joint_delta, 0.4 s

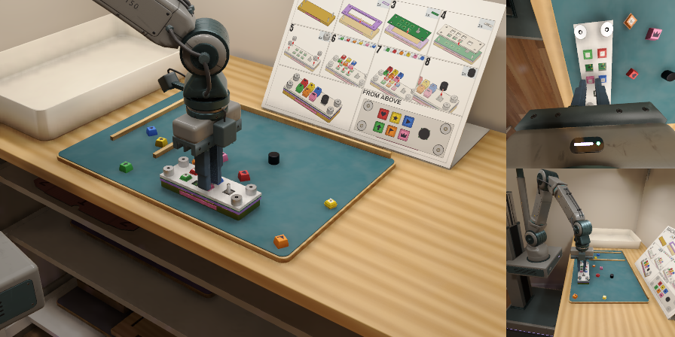R joints 14 18 -22 112 8 52 39, 428 -243 836, -1 0 -100, 99 17 -1, 16. Torso joints 345. Camera -167 -991 1428, 58 63 -52, 73 -68 0

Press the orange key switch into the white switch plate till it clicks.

R422484481491498526729500
